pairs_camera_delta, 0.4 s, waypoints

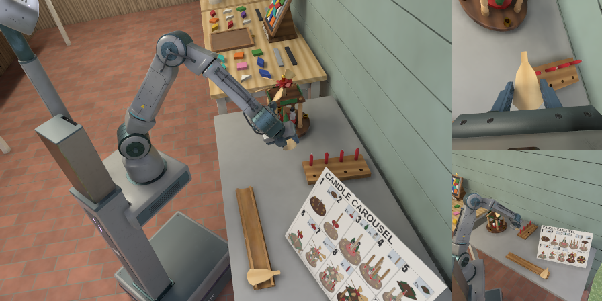R 236 -31 1244, 52 31 80, 85 -26 -45, 46. Base. Camera 1027, -14 -73 -67

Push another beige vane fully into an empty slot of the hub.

position x=+42 y=-110 z=+53 rotation rx=-3.3 ry=-12.9 rz=-22.9 grip=-10 | base forward=+0 left=+0 turn_left=+0.0
